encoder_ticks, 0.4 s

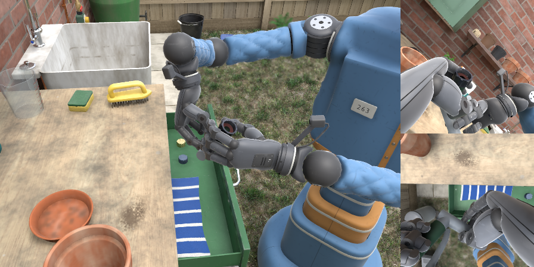R joints 76 53 -44 86 92 -99 111, 566 -293 350, 0 87 -49, 24 -47 -85, 17, tips 16 28 123, 25 61 125, 6 62 124, -14 43 57. L joints 73 -6 -61 63 99 -14 41, 589 -255 430, -24 -97 0, -96 24 -14, 22, tips 18 -24 122, 25 -63 122, 6 -61 122, -15 -75 121. Torso joints 337. Camera 1038 33 853, -61 -46 -64, -61 79 2
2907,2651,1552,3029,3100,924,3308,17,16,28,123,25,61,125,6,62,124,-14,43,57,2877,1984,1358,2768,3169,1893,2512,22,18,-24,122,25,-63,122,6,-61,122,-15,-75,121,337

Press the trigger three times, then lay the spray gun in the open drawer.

2906,2653,1553,3030,3102,926,3308,2,21,66,106,23,39,116,6,45,116,-13,43,57,2878,1985,1358,2769,3168,1894,2513,55,17,-8,124,27,-89,124,6,-89,124,-17,-95,121,337
